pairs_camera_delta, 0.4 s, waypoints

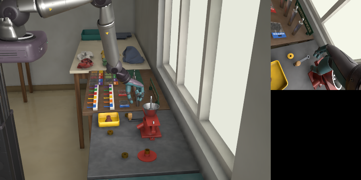R -1 53 1496, 10 95 29, 78 -25 57, 35, tips 15 23 124, 24 73 125, 6 74 125, -10 40 66, -21 39 59. Base. Camera 751, 0 -92 -38

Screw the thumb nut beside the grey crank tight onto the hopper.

position x=-45 y=+62 z=+94 rotation rx=-3.0 ry=-16.8 rz=-8.9 grip=+3 thumb thumb_x=+0 thumb_y=-3 thumb_z=+0 index index_x=+0 index_y=+1 index_z=+0 middle middle_x=+0 middle_y=-1 middle_z=+0 ring ring_x=+0 ring_y=+0 ring_z=+0 little little_x=+0 little_y=+0 little_z=+1 | base forward=+0 left=+0 turn_left=+0.0
